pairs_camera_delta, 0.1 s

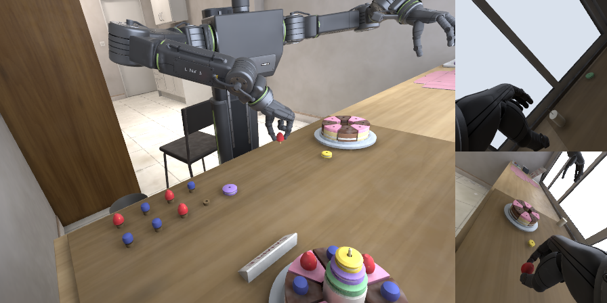R 143 -41 666, 9 86 50, 99 -14 5, 9, tips 13 25 104, 14 54 105, 6 38 53, -9 35 47, -18 35 43. L 548 -276 644, 25 96 10, -34 -1 94, 60, tips 13 -3 105, 17 -76 105, 4 -75 105, -10 -76 102, -23 -77 91. Base. Camera 369, -11 -89 -44

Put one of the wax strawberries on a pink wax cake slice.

R: position x=+52 y=-31 z=+32 rotation rx=+0.2 ry=+0.1 rz=-0.3 grip=-9 thumb thumb_x=+1 thumb_y=+10 thumb_z=-3 index index_x=+1 index_y=-10 index_z=-3 middle middle_x=+0 middle_y=+0 middle_z=+1 ring ring_x=+0 ring_y=+0 ring_z=+0 little little_x=+0 little_y=+0 little_z=+0 | L: position x=+0 y=+0 z=+0
